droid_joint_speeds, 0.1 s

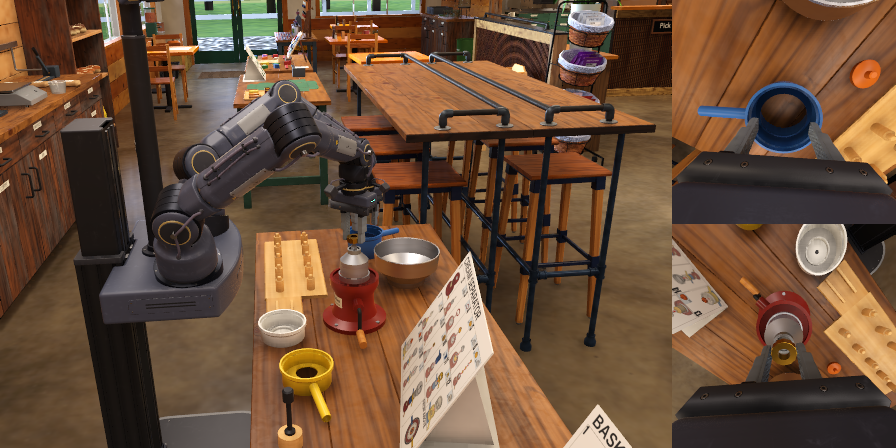R joints 6 49 42 95 -53 69 -170, 468 -55 979, 0 -1 -100, -75 66 0, 35. L joints 25 55 11 72 -36 53 -55, 560 367 844, 0 0 -100, -85 -52 0, 72. Torso joints 564. Base. Camera 272 -1530 1602, 9 93 -37, 99 -11 -2

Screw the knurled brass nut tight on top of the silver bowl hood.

[0.01, 0.05, -0.04, 0.02, -0.05, -0.06, 0.02, 0.77, 0.00, 0.00, 0.00, 0.00, 0.00, 0.00, 0.00, 0.35, 0.000, 0.000, 0.000, 0.00]
